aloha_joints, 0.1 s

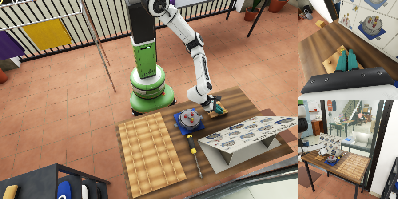R joints -94 43 111 102 13 -77 94, 739 276 41, 42 68 -60, 85 -52 0, 9. Torso joints 589. Base. Camera 1072 -222 884, -55 10 -83, 28 96 -7
[-1.646, 0.747, 1.933, 1.784, 0.235, -1.350, 1.638, 0.10, 0.589, 0.000, 0.000, 0.000]

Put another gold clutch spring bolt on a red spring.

[-1.657, 0.781, 1.932, 1.872, 0.199, -1.400, 1.666, 0.07, 0.589, 0.000, 0.000, 0.000]
